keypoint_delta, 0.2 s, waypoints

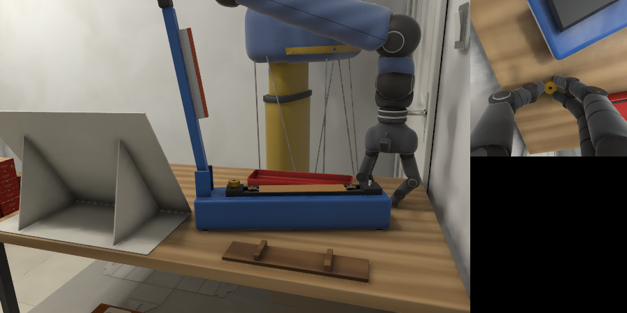R 341 333 799, 0 100 0, -83 0 56, 14, tips 0 -18 176, 15 18 178, -15 18 178. Base. Camera 356, -1 27 96, 100 4 0

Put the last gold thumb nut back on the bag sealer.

R500497500489501508512501492t500506498i500497499m500495498 B500500500
